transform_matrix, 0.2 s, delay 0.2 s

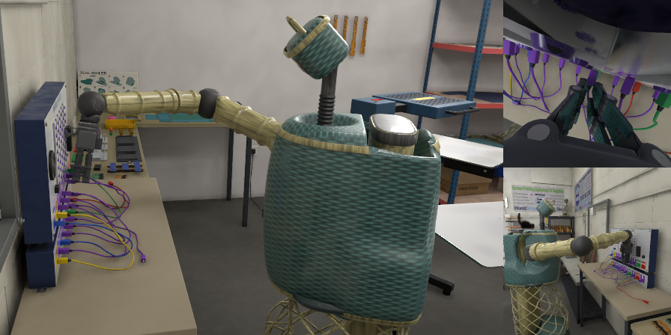R 798 -59 165, 5 27 -96, 42 -88 -23, 12. Base. Camera 45 1353 694, 14 -94 -30, -99 -16 5
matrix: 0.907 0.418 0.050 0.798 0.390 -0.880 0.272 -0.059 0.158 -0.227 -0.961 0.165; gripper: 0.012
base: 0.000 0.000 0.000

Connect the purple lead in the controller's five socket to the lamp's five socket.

matrix: 0.907 0.415 0.071 0.806 0.382 -0.882 0.275 -0.054 0.176 -0.222 -0.959 0.169; gripper: 0.000
